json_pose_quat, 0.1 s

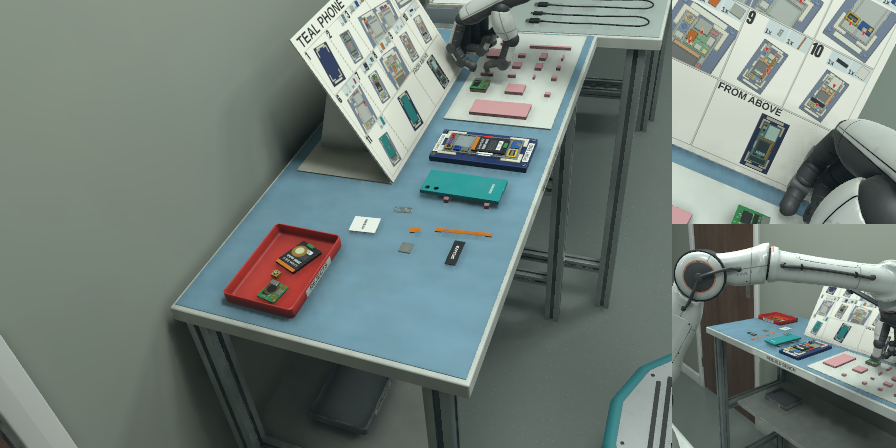R 663 -283 21, 1 18 -98, 99 -11 -1, 3, tips 24 49 154, 26 85 157, 9 62 105, -14 57 94, -30 56 85. Base. Camera 300 976 710, 41 -66 -63, -90 -41 -15
{"arm": {"position": [0.663, -0.283, 0.021], "rotation": [0.062, -0.742, -0.664, -0.063], "gripper": 0.003, "thumb": [0.024, 0.049, 0.154], "index": [0.026, 0.085, 0.157], "middle": [0.009, 0.062, 0.105], "ring": [-0.014, 0.057, 0.094], "little": [-0.030, 0.056, 0.085]}, "base": [0.000, 0.000, 0.000]}

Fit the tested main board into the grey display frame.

{"arm": {"position": [0.663, -0.280, 0.020], "index": [0.025, 0.085, 0.156], "middle": [0.009, 0.062, 0.106], "little": [-0.030, 0.055, 0.084]}}
